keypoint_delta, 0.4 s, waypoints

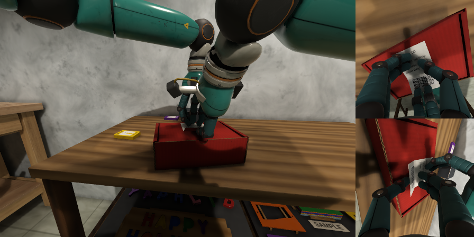R 54 91 299, -8 74 67, -9 -67 73, 15, tips 0 -18 146, 12 15 147, -12 15 146. L 54 105 370, -2 100 4, 92 3 -38, 13, tips 0 15 143, 12 -15 145, -12 -16 145. Base. Head 3 14. Camera 195, 0 25 97, 100 0 0

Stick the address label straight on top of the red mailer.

R500499497500498502501504496t500501500i500500500m500500500 L499508501505501495490500502t500505502i500496501m500497501 B500500500
